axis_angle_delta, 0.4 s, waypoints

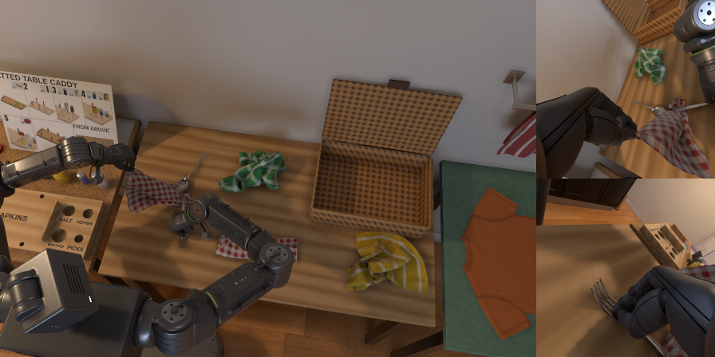R 407 -86 19, 0 1 -100, -27 96 1, 0, tips 10 35 99, 18 39 104, 3 39 103, -10 40 101, -23 44 92. L 514 70 232, 1 0 -100, -71 71 -1, 0, tips 12 -37 105, 18 -44 106, 3 -43 106, -10 -38 102, -23 -40 92. Base. Camera -51 -435 1420, 45 6 -89, 15 -99 1

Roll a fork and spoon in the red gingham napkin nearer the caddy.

right position: 0.1 -0.1 -0.3; rotation: -0.45 0.89 0.07 0.4; thumb: -0.2 0.0 0.1; index: 0.0 0.0 0.0; middle: 0.0 0.2 0.2; ring: 0.0 0.2 0.1; little: 0.0 0.0 0.0
left position: 0.1 -1.1 0.5; rotation: 0.47 0.57 -0.67 0.1; thumb: 0.6 -3.5 -2.1; index: -0.3 2.3 -1.1; middle: 0.1 1.2 -0.6; ring: 0.0 -0.1 0.0; little: 0.0 0.0 0.0
base: 0.0 0.0 0.0
